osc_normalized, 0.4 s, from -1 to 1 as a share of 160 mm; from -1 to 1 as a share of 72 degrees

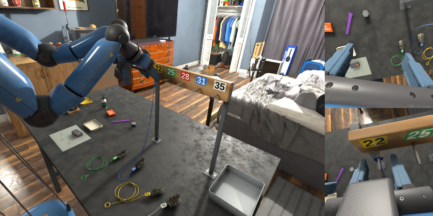R 646 -224 386, 68 11 -72, 16 -99 0, 45. L 610 -46 331, 2 -4 -100, -24 -97 3, 94. Camera 226 -803 617, 56 68 -47, 78 -63 3

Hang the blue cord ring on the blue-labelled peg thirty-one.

[0.061, 0.011, -0.047, 0.000, 0.000, 0.000, 0.04, 0.000, 0.000, 0.000, 0.000, 0.000, 0.000, -1.00]
